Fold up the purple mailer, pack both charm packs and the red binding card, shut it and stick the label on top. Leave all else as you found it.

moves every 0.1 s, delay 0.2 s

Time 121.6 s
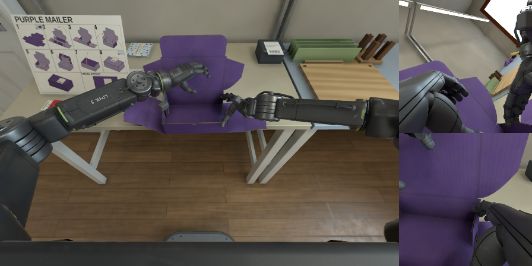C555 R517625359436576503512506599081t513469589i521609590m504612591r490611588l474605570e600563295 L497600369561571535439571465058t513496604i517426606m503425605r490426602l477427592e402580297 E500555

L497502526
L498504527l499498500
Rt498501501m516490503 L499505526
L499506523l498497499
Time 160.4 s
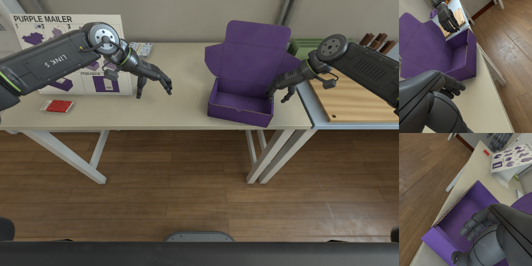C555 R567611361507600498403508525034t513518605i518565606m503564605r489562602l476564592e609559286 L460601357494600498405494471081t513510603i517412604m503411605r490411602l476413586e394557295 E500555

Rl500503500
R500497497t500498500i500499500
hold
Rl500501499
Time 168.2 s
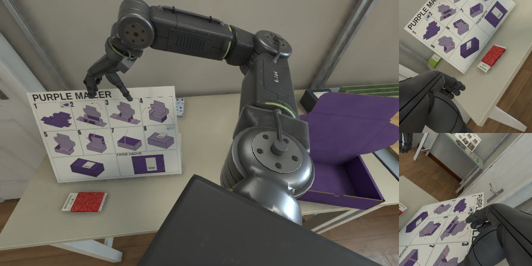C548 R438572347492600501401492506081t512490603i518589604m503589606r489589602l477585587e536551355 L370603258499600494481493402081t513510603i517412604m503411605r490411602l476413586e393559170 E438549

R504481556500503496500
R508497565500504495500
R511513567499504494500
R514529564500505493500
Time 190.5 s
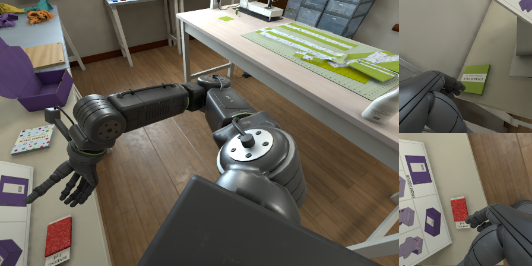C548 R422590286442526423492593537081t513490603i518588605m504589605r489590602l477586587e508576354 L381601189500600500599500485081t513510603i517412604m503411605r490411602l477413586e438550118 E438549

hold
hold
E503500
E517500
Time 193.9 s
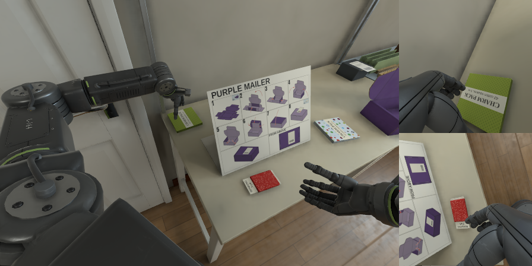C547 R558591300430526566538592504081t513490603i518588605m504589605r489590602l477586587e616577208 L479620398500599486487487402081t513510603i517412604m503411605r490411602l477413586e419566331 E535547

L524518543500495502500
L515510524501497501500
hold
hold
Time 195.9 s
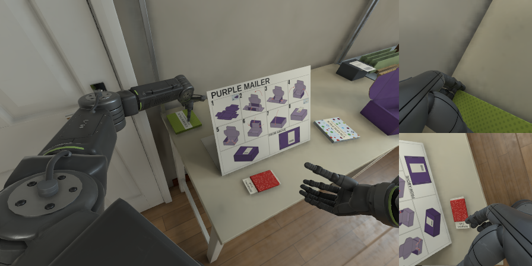C547 R558591300430525566538593504081t513490603i518588605m504589605r489590602l477586587e616577208 L483639406499599486494486401081t513510603i518411604m503409605r490411602l477413586e431574335 E535547

L489500466m500504501
L491500471
L494500481
Lm500503501
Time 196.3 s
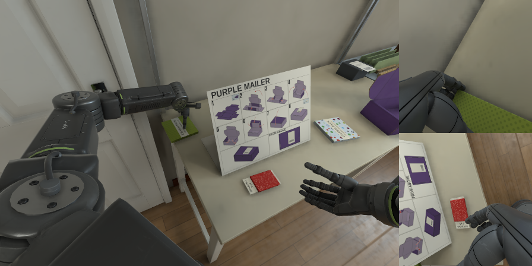C547 R558591300430525566538593504081t513490603i518588605m504589605r489590602l477586587e616577208 L480639394499599486494486401081t513510603i518411604m503410605r490411602l477413586e421572332 E535547

L500498499
L502494504m500504501
L502485505
L500476499501501500500t500498501i500501501m500503500r500503500l500503501
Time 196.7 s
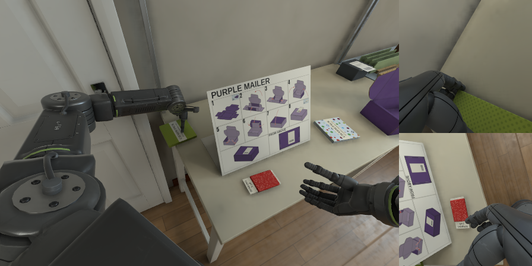C547 R558591301430525566538593504081t513490603i518588605m504589605r489590602l477586587e616577208 L479638393499599485494485401081t513510603i518411604m503411605r490411602l477413586e420571331 E535547

L491472477509503498500t500492501i500507501m500506499r500508500l500507503
L483475455518506495500t500489501i500511501m500511499r500512500l500510505
L476483442528508492500t500488501i500510500m500511500r500512500l500512503
L475491442533511490500m500512500r500512500l500512501
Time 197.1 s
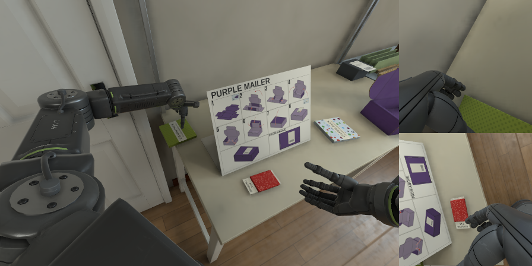C547 R558591300430525566538593504081t513490603i518588605m504589605r489590602l477586587e616577208 L478631390500600491492491401078t513507604i517417606m503417605r490416602l477420590e411567327 E535547

L476498447536512489500i500507499m500512500r500512500l500505500
L479503452537514488500t500497498i500511500m500505500r500505500l500504500
L480508457537514488500t500493499m500505500r500505500l500501500
L481512460537515488500t500490500i500505500r500503500
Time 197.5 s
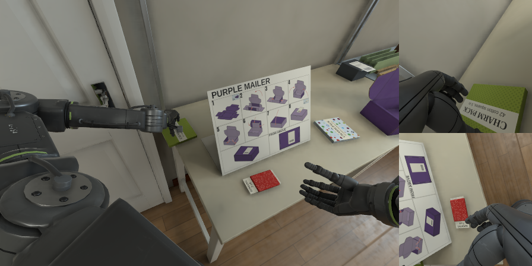C547 R558590301430525566538593505081t513490603i518588605m504589605r489590602l477586587e617577209 L470628374511595530482531407054t513496605i517427605m503432605r490431602l477431592e396559314 E535547

L481519463538515488500t500498500
L483524466537515489500t501489499i500507499m500504499
L490525474528512491500t500498500i500501500m500501500e511541505
L495524483519508493500t500491499i500505500m500502500e507538499
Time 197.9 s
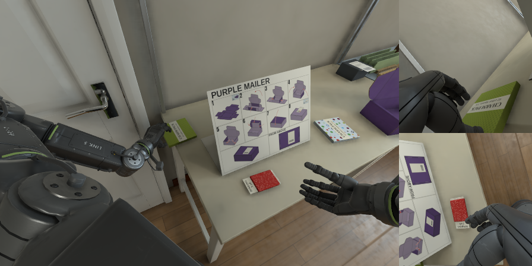C547 R558591301430525566538593504081t513490603i518588605m504589605r489590602l477586587e616577209 L463631362529570565475571434042t513489605i517434605m503435605r490434602l477433592e396563313 E535547

L496523490511505496500t499502500i500497500m500498500e501536489
L495517494507502498500m500499500e498526487
hold
hold
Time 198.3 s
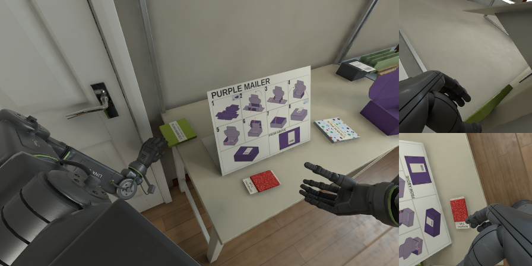C547 R558591301430526566538593504081t513490603i518588605m504589605r489590602l477586587e616577208 L461639357541551575475586455034t513483604i517437605m503436605r490435602l477433592e397575310 E535547

hold
hold
L509500509500499500500t500499500i500501500r500501500l500501500
L516500518500498499500t501496500i500502500m500501500r500503500l500503500e504513499
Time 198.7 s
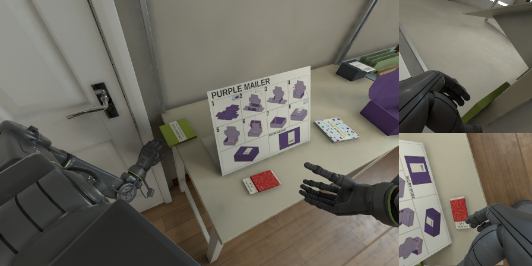C547 R558591301430526566538593504081t513490603i518588605m504589605r489590602l477586587e616577208 L461641357542550576476587456038t512486604i517435605m503436605r490435602l477433592e397577310 E535547

L519501524t501488498i500506499m500503499
L516501523t500496500i500504500m500504500r500504500l500504500
L511500519t500494499i500503500m500502500r500502500
L507500512t500502501i500500501r500502500
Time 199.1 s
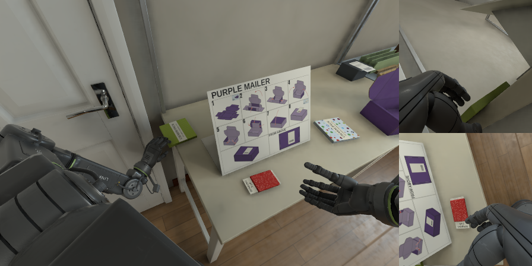C547 R558591301430526566538593504081t513490603i518588605m504589605r489590602l477586587e616577208 L465641363541550577477587456029t513480604i517439605m503437605r490437602l477436592e399581310 E535547

L503499506t500498501i500504501m500504501r500505500l500505500
Li500504500
Lt500497500i500506500m500505500r500505500l500505500
Lt500496500i500507500m500506500r500505500l500505500
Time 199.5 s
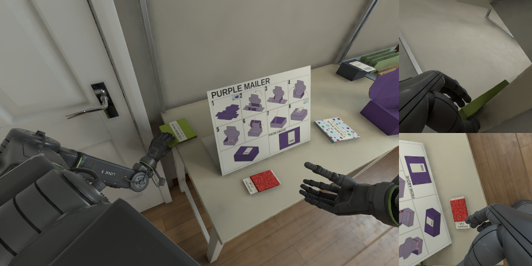C547 R558591301430526566538593504081t513490603i518588605m504589605r489590602l477586587e616577208 L468641367541550577477587456026t513479604i517441606m503440605r490441602l477440592e400582310 E535547

Lt500496500m500506500r500505500l500505500
Lt500501500i500500499m500505500r500505500l500505500
Lt501488496i500508497m500503498r500505500l500505500
Lt503474489i500515494m500506496r500504499
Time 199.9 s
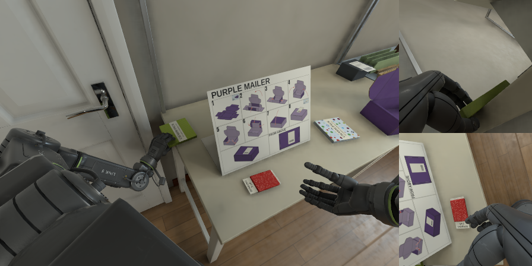C547 R558591301430526566538593504081t513490603i518588605m504589605r489590602l477586587e616577209 L468641367541550577477587456019t513477605i517446606m503445606r490447602l477446592e400582310 E535547

Lt504464482i499520492m500509495r500506498
Lt504469485i499520492m500510495r501507497
Lt503472487
Lm501512495r501508497
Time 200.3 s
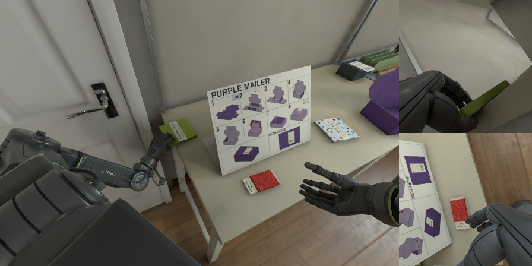C547 R558591301430525566538593504081t513490603i518588605m504589605r489590602l477586587e616577209 L468641368541549577477587457013t513472603i517446605m503445605r489447603l477450592e400582310 E535547

L500502499498499501500
hold
hold
L499500499
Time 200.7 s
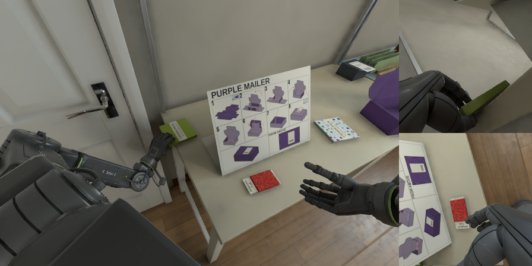C547 R558591301430525566538593504081t513490603i518588605m504589605r489590602l477586587e616577209 L468641368541548578478588458013t513472603i518446605m503445605r490447603l477450592e400583310 E535547

L499498499
L499494499
L499489499498500500500
L499481498499500500500
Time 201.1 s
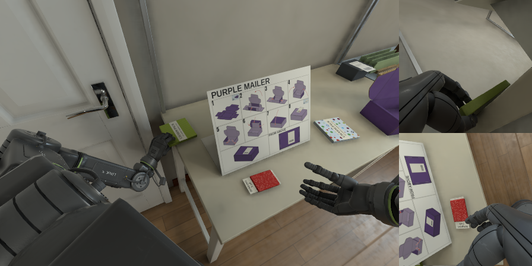C547 R558591301430525566538593504081t513490603i518588605m504589605r489590602l477586587e616577209 L468640367540548578477588457013t513471603i518447605m503445605r490448603l477450592e400582310 E535547

L498471496501500499500
L497461493m501508496
L494452488502500499500t502471486i499521491m501509496l500502500
L491449482502501499500
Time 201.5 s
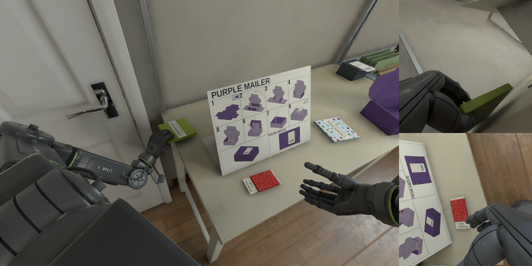C547 R558591301430526566538593504081t513490603i518588605m504589605r489590602l477586587e616577208 L467632366541548578478588458010t514470602i518447605m503448604r490450602l477450592e397575311 E535547

L490456478502502499500t500474488i500524490m500510496r501505498
L491467477502504499500
L490475476502509499500t499477489i503526489r500503499e494471493
L488479471503517498500e491470487
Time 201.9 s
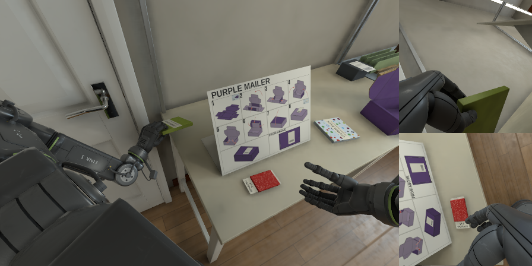C547 R558591301430525566538593504081t513490603i518588605m504589605r489590602l477586587e616577208 L464616360542546578478589459008t515468602i515446606m504449605r490453601l477452592e395558312 E535547

L487482468502524498500e491468485
L488488468501526499500t499475488
L492494475501522500500
L495498486501514500500
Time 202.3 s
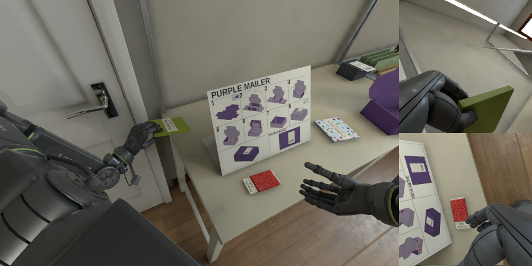C547 R558591301430525566538593504081t513490603i518588605m504589605r489590602l477586587e617577208 L461610350560544567471590467008t515469603i517447606m504449605r490452601l477452592e393547308 E535547

L498500494
Lt498475487i499524489r501504498
L500499498500501499500
L500499498
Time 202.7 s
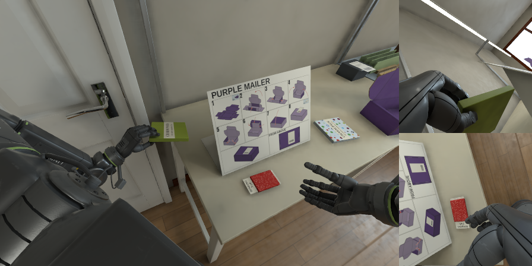C547 R558591301430526566538593504081t513490603i518588605m504589605r489590602l477586587e616577208 L460610346567544560467590471008t515469603i518447606m504449605r490452601l477452592e392545307 E535547

hold
hold
Lt500473487i497521490m500509496 B500499501
B499495507
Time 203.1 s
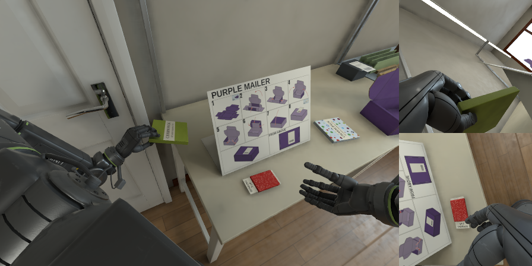C547 R558591301430526566538593504081t513490603i518588605m504589605r489590602l477586587e616577208 L460610346568544559467590471009t513470603i519449606m504449605r490450602l477452592e392545307 E535547

B498488517
B498480528
B497473538
B496467548
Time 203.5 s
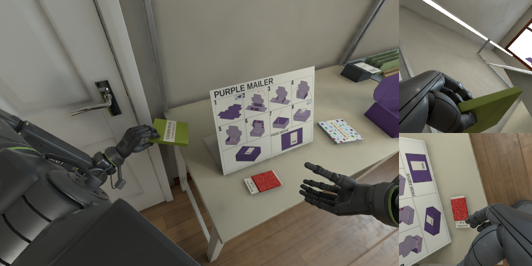C547 R558591300430526566538592504081t513490603i518588605m504589605r489590602l477586587e617577207 L460610346568544559468590471009t513471603i521449606m504449605r490450602l477452592e393545307 E535547

B496461556
B496455564
B496450571
B496447576
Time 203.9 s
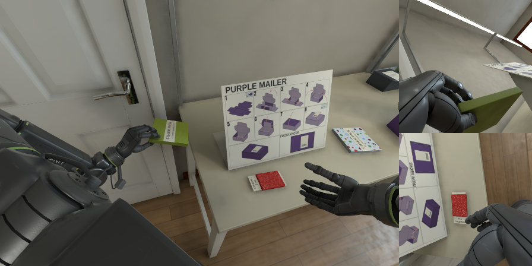C547 R558591301430526566538592504081t513490603i518588605m504589605r489590602l477586587e617577208 L460610346568544559467590471009t513471603i521450606m504449605r490450602l477452592e393545307 E535547

B496444580
Lt502472487i495521490 B496442583
B496440585
B496440585
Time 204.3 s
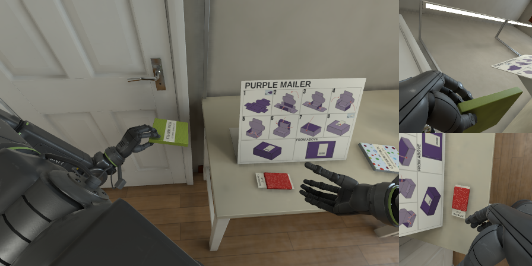C547 R558591301430526566538593504081t513490603i518588605m504589605r489590602l477586587e617577208 L460610346568544559467590471009t513471603i521449606m503449605r490450602l477452592e393545308 E535547

B496441584
B496444581
B496446577
B496450571
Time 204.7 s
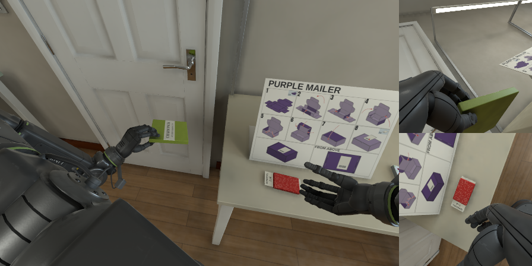C547 R558591301430525566538593504081t513490603i518588605m504589605r489590602l477586587e616577209 L460610346568544559467590471009t513470603i518449606m503449605r490451602l477452592e392545308 E535547

B496454565
B496460558
B496466549
B497473540
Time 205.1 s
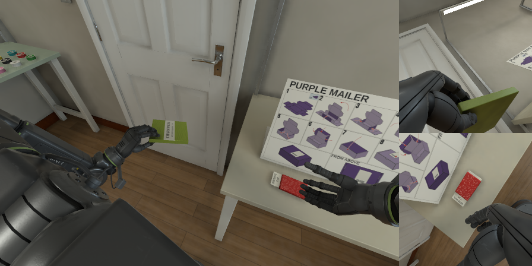C547 R558591301430525566538593505081t513490603i518588605m504589605r489590602l477586587e615577208 L460610346568544559467590471009t513470603i518449606m503449605r490451602l477452592e392545311 E535547

B497479530
B498486519
B499493508
B501496501
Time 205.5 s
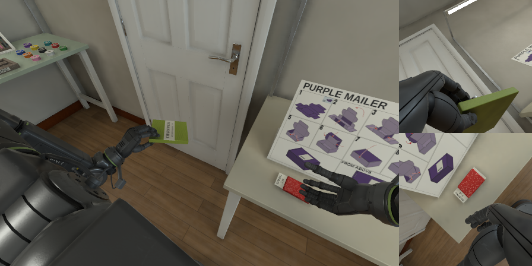C547 R558591301430525566538593504081t513490603i518588605m504589605r489590602l477586587e616577209 L460610346568544559467590471009t513470603i518449606m503449605r490451602l477452592e392545308 E535547

B501491498
B502483497
B503474496
B504467495
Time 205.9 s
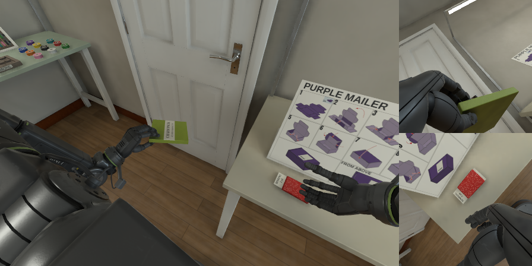C547 R558591300430526566538592504081t513490603i518588605m504589605r489590602l477586587e618577207 L461610346568544559468590471009t513470603i518449606m503449605r490451602l477452592e394545306 E535547

B504460494
B505453493
B505447492
B506442491
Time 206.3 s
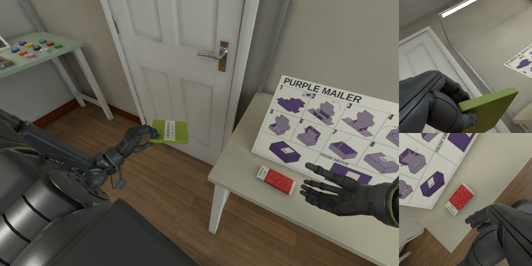C547 R558591300430526566538592504081t513490603i518588605m504589605r489590602l477586587e617577208 L460610346568544559467590471009t513470603i518449606m503449605r490451602l477452592e393545307 E535547

B506437490
B507432489
B507429489
Lt502473487i499523489 B508427488
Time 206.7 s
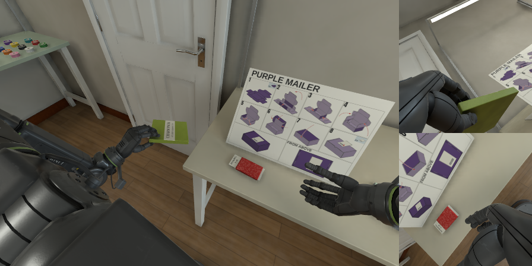C547 R558591300430526566538592504081t513490603i518588605m504589605r489590602l477586587e617577208 L460610346568544559467590471009t513470603i518449606m503449605r490451602l477452592e393545307 E535547

B507426488
B507425488
B507424488
B508425488
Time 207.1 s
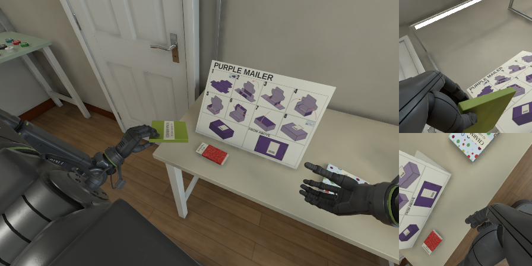C547 R558591301430526566538593504081t513490603i518588605m504589605r489590602l477586587e616577208 L460610346568544559467590471009t514470603i515449606m503450605r490452601l477452592e392545307 E535547

B508427489
B507431489
B507434490
B506438490
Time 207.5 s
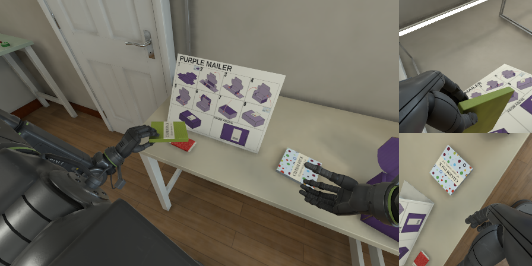C547 R558591301430525566538593504081t513490603i518588605m504589605r489590602l477586587e616577209 L460610346568544559467590471009t514470603i515449605m503450605r490453601l477452592e392545307 E535547

B506443491
B505449492
B505455493
B504461494
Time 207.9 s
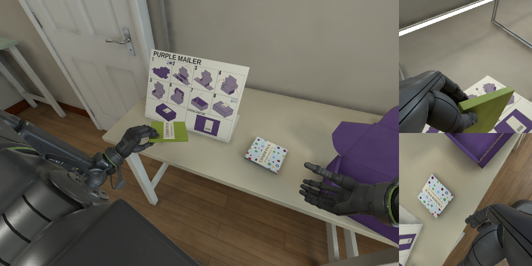C547 R558591301430525566538593505081t513490603i518588605m504589605r489590602l477586587e614577210 L460610346568544559467590471009t514470603i515449605m503450605r490453601l477452592e389545309 E535547

Lt500473487r500503499 B504468495
B503476497
B502484498
hold
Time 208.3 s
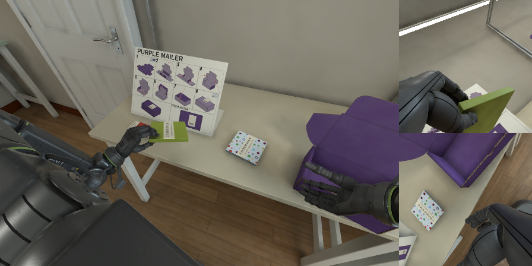C547 R558591301430525566537593505081t513490603i518588605m504589605r489590602l477586587e615577209 L460610346568544559467590471009t514470603i515449605m503450605r490452601l477452592e391545308 E535547

hold
hold
hold
hold
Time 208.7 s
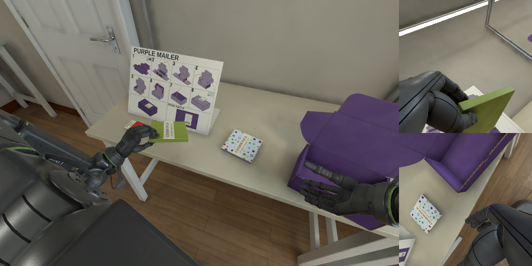C547 R558591301430526566538592504081t513490603i518588605m504589605r489590602l477586587e617577208 L460610346568544559467590471009t513470603i515449605m503450605r490452601l477452592e393545307 E535547

hold
Lt499474488 E495501
E476503
E445506
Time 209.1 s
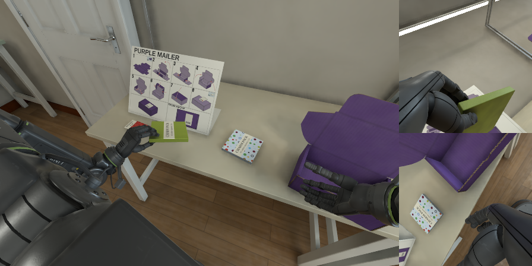C547 R558591301429525566538593505081t513490603i518588605m504589605r489590602l477586587e616577209 L460610346568544559467590471009t513470603i515449605m503450605r490452601l477452592e392545307 E535547

E415509
E400511
E407511
E434508
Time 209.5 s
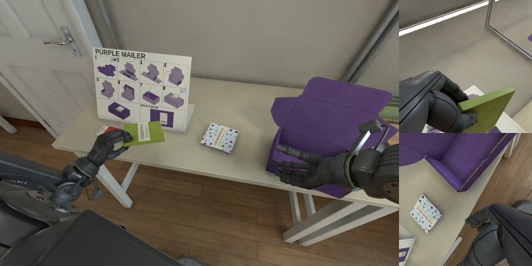C549 R537590315414526544535593515081t513490603i518588605m504589605r489590602l477586587e618576243 L430609332549544576477590463009t513470603i515449605m503450605r490452601l477452592e376544276 E519549

hold
hold
hold
hold
